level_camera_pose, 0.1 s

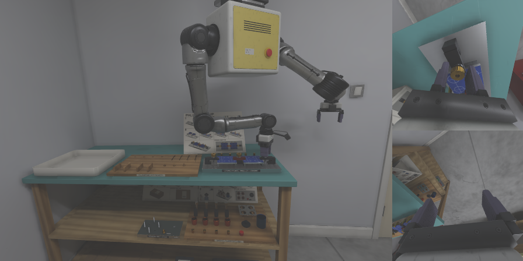R 781 190 1085, -1 100 0, 93 1 -37, 94. L 355 326 935, 0 100 0, -58 0 -81, 37. Base. Camera 1228, -1 20 98, 100 4 0
R695548521499600500593501463094 L589582484500600500442500419037 B500500500

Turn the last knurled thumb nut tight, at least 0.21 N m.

L589582484500600500486500401037
